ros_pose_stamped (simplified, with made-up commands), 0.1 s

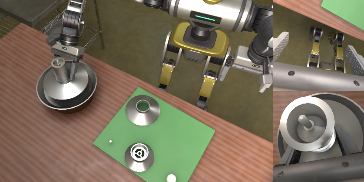R 468 -446 997, 62 -2 -79, -3 -100 0, 61. L 382 168 1139, 0 0 -100, 0 -100 0, 110. Base. Camera 893 12 1745, -51 -19 -84, -35 94 0
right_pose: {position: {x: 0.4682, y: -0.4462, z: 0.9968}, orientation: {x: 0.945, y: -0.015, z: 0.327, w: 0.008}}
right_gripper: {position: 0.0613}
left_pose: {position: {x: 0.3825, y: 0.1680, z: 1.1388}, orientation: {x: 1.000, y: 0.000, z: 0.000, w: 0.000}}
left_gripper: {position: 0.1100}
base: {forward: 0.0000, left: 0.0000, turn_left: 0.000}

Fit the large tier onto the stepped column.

right_pose: {position: {x: 0.4683, y: -0.4462, z: 0.9919}, orientation: {x: 0.945, y: -0.016, z: 0.327, w: 0.008}}
right_gripper: {position: 0.0524}
left_pose: {position: {x: 0.3825, y: 0.1679, z: 1.1389}, orientation: {x: 1.000, y: 0.000, z: 0.000, w: 0.000}}
